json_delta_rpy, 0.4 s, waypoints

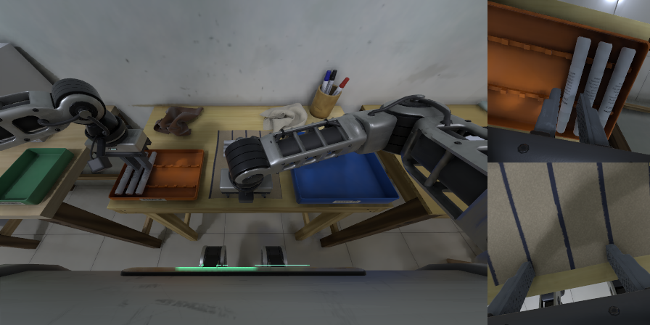R 296 -5 17, 17 0 -99, -1 -100 0, 90. L 360 287 54, 0 0 -100, 1 100 0, 22. Base. Head 0 56. Camera 111 0 440, 56 0 -83, 0 -100 0

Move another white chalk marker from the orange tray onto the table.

{"right": {"position": {"x": 0.0, "y": 0.1, "z": 0.0}}, "left": {"position": {"x": 0.1, "y": 1.6, "z": -25.6}, "rotation": {"roll": 0.0, "pitch": 0.0, "yaw": 0.1}}, "head": {"pan": -0.1, "tilt": -0.1}}
